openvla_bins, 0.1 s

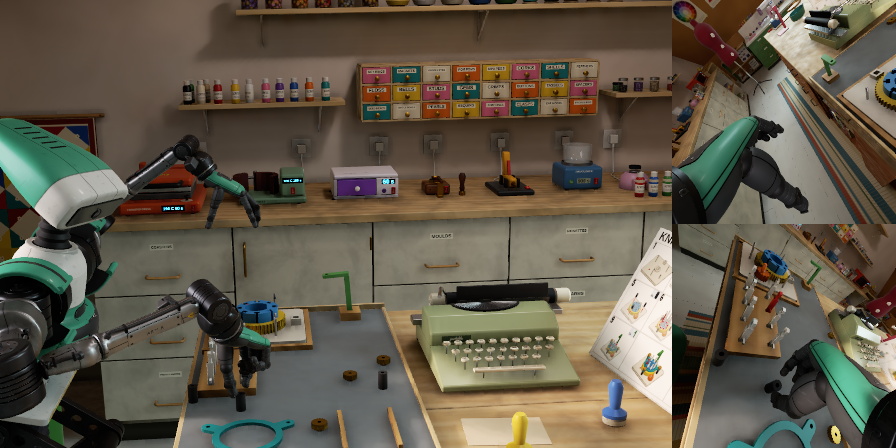R -174 291 1561, 2 97 24, 43 -22 88, 15, tips 15 25 124, 16 68 125, 6 43 75, -10 40 66, -22 39 60. L -263 -1 2188, 2 97 22, -100 4 -7, 96, tips 15 12 123, 21 -106 124, 4 -106 125, -13 -107 122, -28 -104 102. Base. Camera 701, -2 -97 -23

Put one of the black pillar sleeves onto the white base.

128 132 129 128 128 128 40 128 128 128 128 128 128 128 128 128 128 128 128 128 128 128 128 128 128 128 128 128 255 128 128 128 128 128 128 128 128 128 128 128 128 128 128 128 128 128 128
